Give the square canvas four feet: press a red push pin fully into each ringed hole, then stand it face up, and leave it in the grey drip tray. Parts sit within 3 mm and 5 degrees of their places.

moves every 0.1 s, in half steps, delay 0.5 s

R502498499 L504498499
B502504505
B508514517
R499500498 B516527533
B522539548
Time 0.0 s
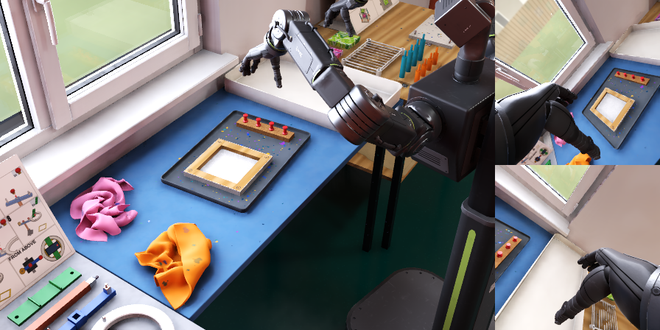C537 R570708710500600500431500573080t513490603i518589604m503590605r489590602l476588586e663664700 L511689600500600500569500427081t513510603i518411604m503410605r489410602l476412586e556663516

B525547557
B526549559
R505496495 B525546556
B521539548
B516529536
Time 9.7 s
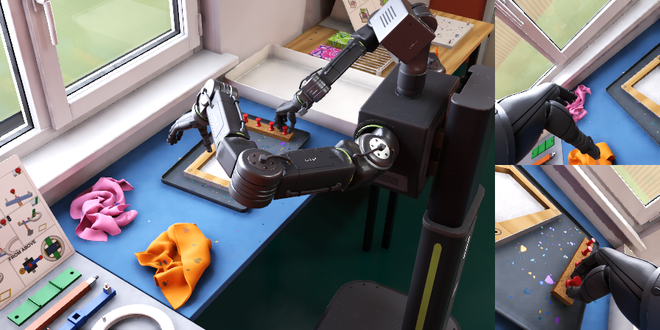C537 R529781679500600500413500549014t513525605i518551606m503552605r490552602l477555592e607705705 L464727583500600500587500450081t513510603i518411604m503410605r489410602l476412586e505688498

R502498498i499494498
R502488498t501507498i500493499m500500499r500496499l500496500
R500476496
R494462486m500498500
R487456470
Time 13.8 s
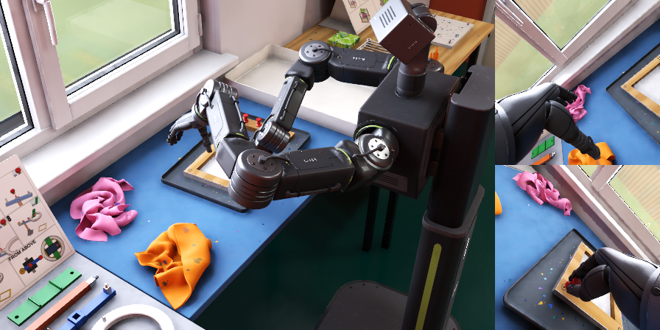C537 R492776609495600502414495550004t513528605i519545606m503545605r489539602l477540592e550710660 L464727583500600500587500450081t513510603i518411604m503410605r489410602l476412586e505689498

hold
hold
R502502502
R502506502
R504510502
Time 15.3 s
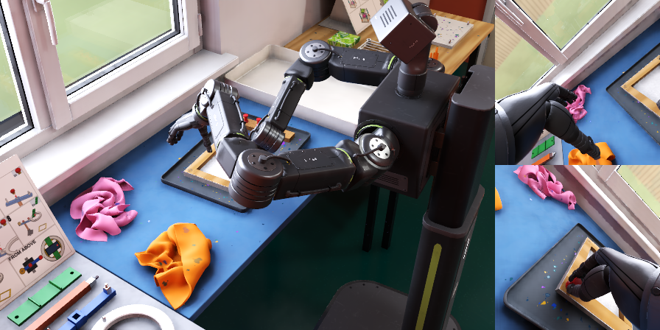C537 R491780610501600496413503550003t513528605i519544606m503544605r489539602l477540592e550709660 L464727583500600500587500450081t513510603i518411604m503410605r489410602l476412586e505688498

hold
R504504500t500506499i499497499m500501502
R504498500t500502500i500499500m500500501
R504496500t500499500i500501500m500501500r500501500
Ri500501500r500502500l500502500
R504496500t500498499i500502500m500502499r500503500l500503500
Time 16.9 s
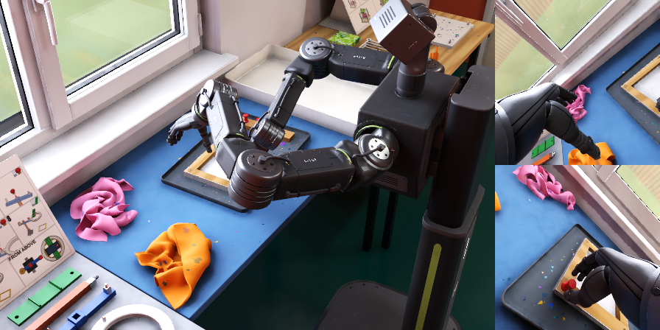C537 R492777611501600496413503550031t513516605i518560606m503559605r489556602l476558592e550708661 L464727583500600500587500450081t513510603i518411604m503410605r489410602l476412586e505689498

R547494619e576488582
R547496619504500500500e584496580
R547498619
R547502621
R545502621
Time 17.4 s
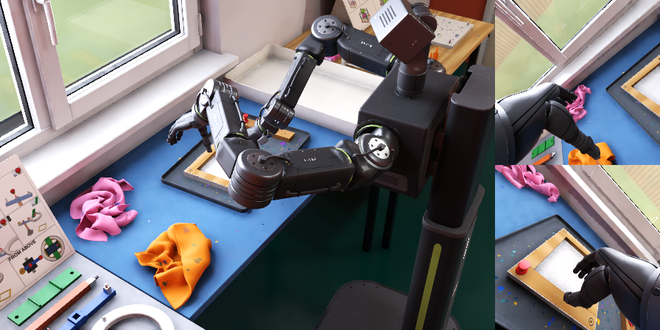C537 R499773632500600498413501550035t512515605i518564606m503563605r489564602l476565591e559697675 L464727583500600500587500450081t513510603i518411604m503410605r489410602l476412586e505688498

R547502621e595498552
R545502617
R541502603e583514536
R534502587e571520528
R524502563
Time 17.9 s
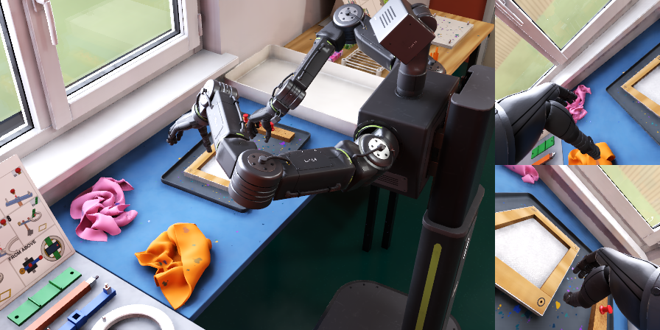C537 R508773656500600500413500550035t512515605i518564606m503563605r489564602l476565591e577696692 L464727583500600500587500450081t513510603i518411604m503410605r489410602l476412586e505689498

R517500542
hold
hold
hold
R502500500
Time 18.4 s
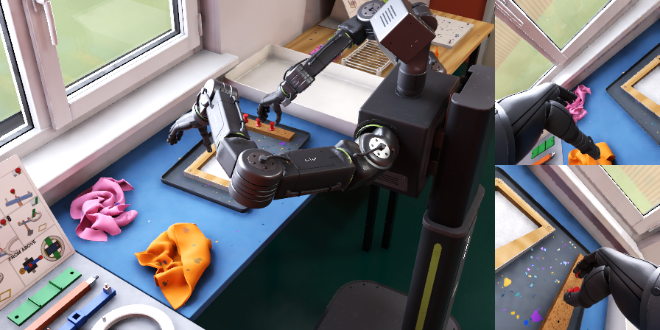C537 R516774680500600500413500550035t512515605i518564606m503563605r489564602l476565591e597698702 L464727583500600500587500450081t513510603i518411604m503410605r489410602l476412586e505688498

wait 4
R500498498
hold
hold
hold
R504514498t500504500i500496500m500497500r500497500l501496500
R504530496t500506500i500494500m500495500r500495500l501494500
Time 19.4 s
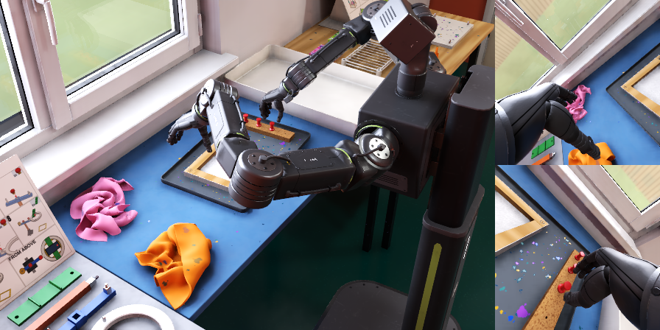C537 R518774685500600500413500550035t512515605i518564606m503563605r489564602l476565591e601699704 L464727583500600500587500450081t513510603i518411604m503410605r489410602l476412586e505689498

R504538498i500494500m500495500r500495500l500494500
R504536498t500505500i500493500m500495500r500495500l500495500
R502524500t500505500i500493500m500495500r500495500l500495500
R502516498t500505500i500493500m500495500r500495500l500495500
Rt500504500i500493500m500494500r500495500l500495500
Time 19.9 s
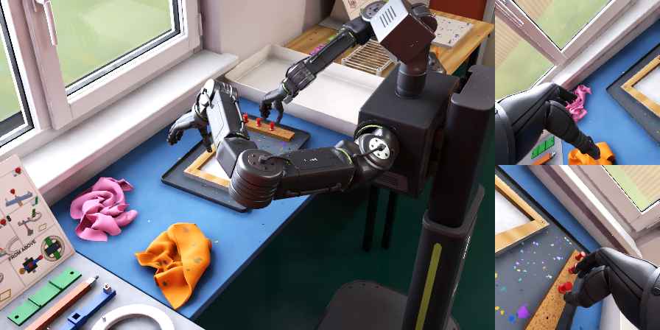C537 R518775685500600500413500550032t512517605i518562606m503562605r489562602l477563591e601699704 L464727583500600500587500450081t513510603i518411604m503410605r489410602l476412586e505689498

Rt500505500i500493500m500494500r500495500l500496500
Rt500505500i500493500m500494500r500495500l500496500
Rt500505500i500493500m500494500r500495500l500496500
Rt500505500m500494500r500495500l500496500
Rt500501500m500498500r500494500l500495500
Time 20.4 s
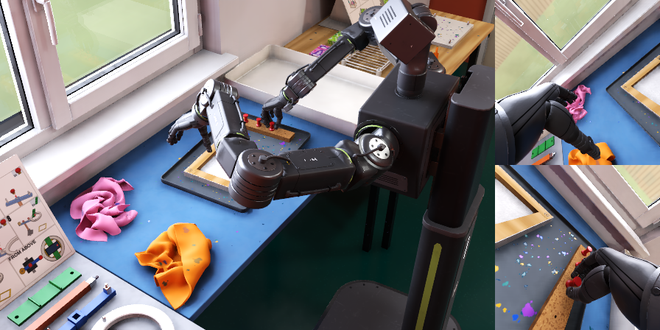C537 R518781685500600500413500550015t513525605i518552606m503554606r489554602l477555591e600703704 L464727583500600500587500450081t513510603i518411604m503410605r489410602l476412586e505689498

Rt501507498i499496499m500499499r500491500l500491500
R502498500
R502490500
R500478498
R492462492
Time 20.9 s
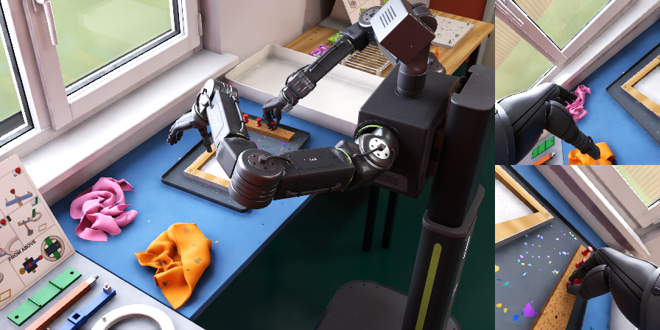C537 R518781685500600500413500550004t512528605i518544606m503546606r489547602l477549591e599703704 L464727583500600500587500450081t513510603i518411604m503410605r489410602l476412586e505689498

R480454481e480472491
R455462461e446478481
R430478440e415488468
R412490424500500502500e395498455
R406496418e393502447
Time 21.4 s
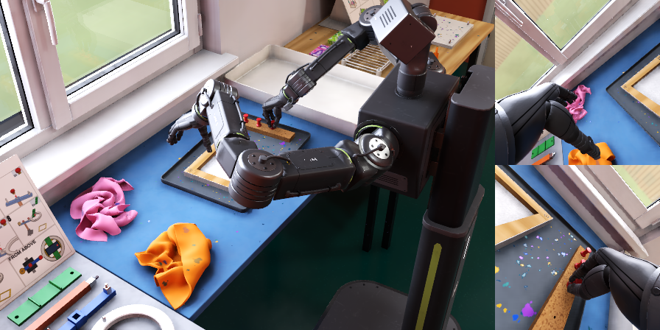C537 R518780685500600500413500550004t513529605i517544606m503547606r489539602l476541591e600703704 L464727583500600500587500450081t513510603i518411604m503410605r489410602l476412586e505689498

R406494418502500504500
R408494418
R408494418
R406496418500500504500e410514422
R406496418
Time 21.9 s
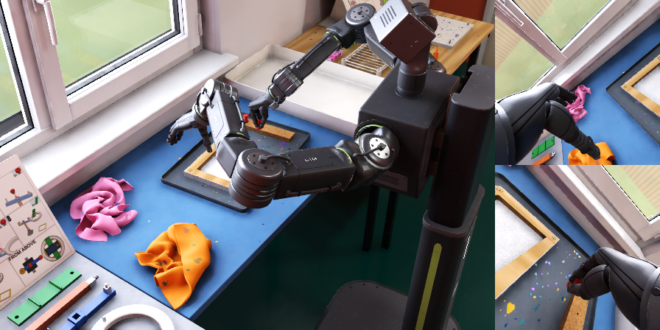C537 R507774676500600500413500550004t513529605i517544606m503547606r489539602l477540591e588699699 L464727583500600500587500450081t513510603i518411604m503410605r489410602l476412586e505688498

R406496418
R406496418502498504500
R406494420
R410494422502500506500
R416496426e451554391
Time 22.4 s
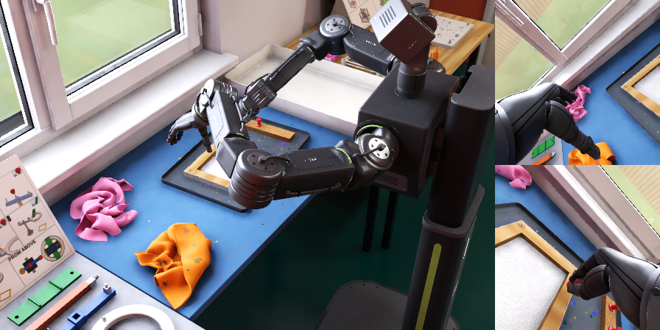C537 R484773656499600501413499550004t513529605i517544606m503547606r489539602l477540591e567701685 L464727583500600500587500450081t513510603i518411604m503410605r489410602l476412586e505689498

R430504438e465562399
R449514457e478560415
R473520477e489546444
R488518492e497532468
R498512500
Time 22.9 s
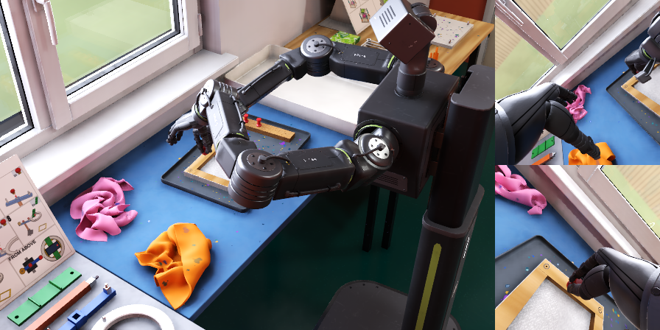C537 R464772638498600501413497550004t513529605i517544606m503547606r489539602l477540591e551707663 L464727583500600500587500450081t513510603i518411604m503410605r489410602l476412586e505688498

R502506502
hold
R504500502500500502500
R504498502t500506498i500497499
hold
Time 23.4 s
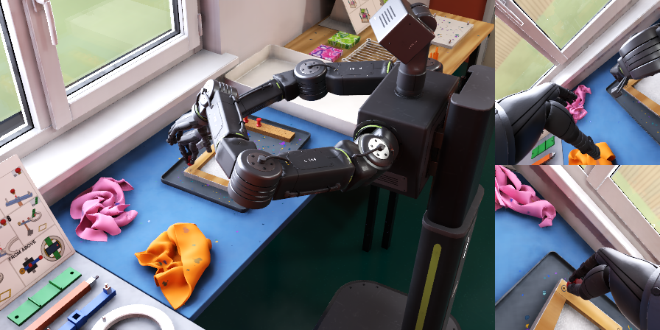C537 R455775630497600501413497550004t513529605i517544606m503547606r489539602l477540591e546717647 L464727583500600500587500450081t513510603i518411604m503410605r489410602l476412586e505688498

hold
hold
hold
Rm501497499
R506496502
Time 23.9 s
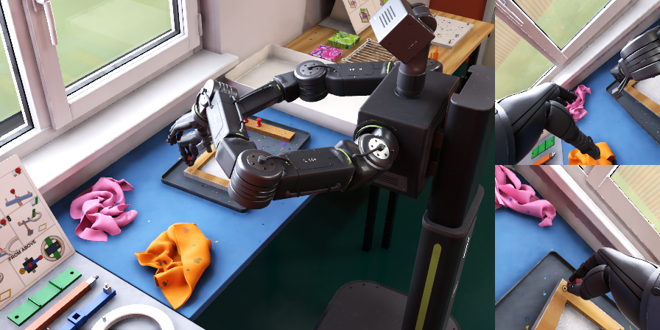C537 R454776630496600502413496550003t512530605i517544606m503547606r489539602l477540591e546718647 L464727583500600500587500450081t513510603i518411604m503410605r489410602l476412586e505688498

hold
hold
hold
R500502498504500496500
R498508496508500490500
R500510496508500490500
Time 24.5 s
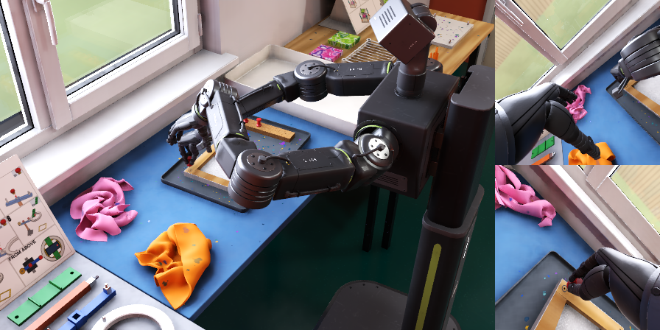C537 R454776630496600502413496550003t512530605i518544606m503547606r489539602l477540591e546718647 L464727583500600500587500450081t513510603i518411604m503410605r489410602l476412586e505688498

R502508498e495516468
R504502500504500498500e498514482
R504500502
hold
hold
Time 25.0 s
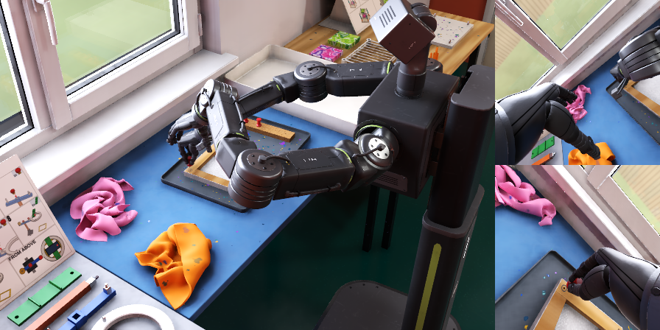C537 R454776630497600503413496550003t512530605i518544606m504547606r489539602l477540591e546719645 L464727583500600500587500450081t513510603i518411604m503410605r489410602l476412586e505688498

hold
R504500500
R504502502
R504506502
R504508500e500516490
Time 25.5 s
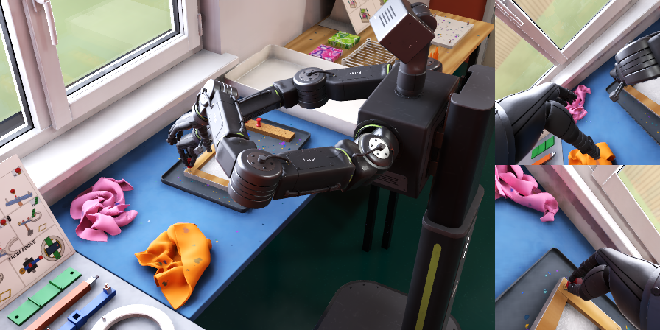C537 R454778630501600506413498550003t512530605i518544606m504547606r489539602l477540591e545721641 L464727583500600500587500450081t513510603i518411604m503410605r489410602l476412586e505688498

R504512500t502505499m500497498
R504516500
R504520500
R504522500
R504520502
R504520500
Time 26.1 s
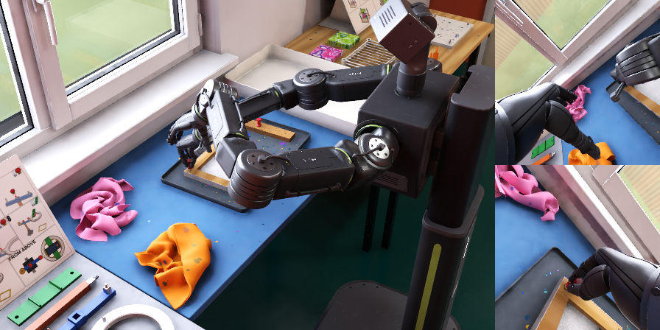C537 R454779630501600507413497549003t512530605i518544606m504547606r489539602l477540591e545722640 L464727583500600500587500450081t513510603i518411604m503410605r489410602l476412586e505688498

hold
hold
Rt499505498m500499500
R506510500
hold
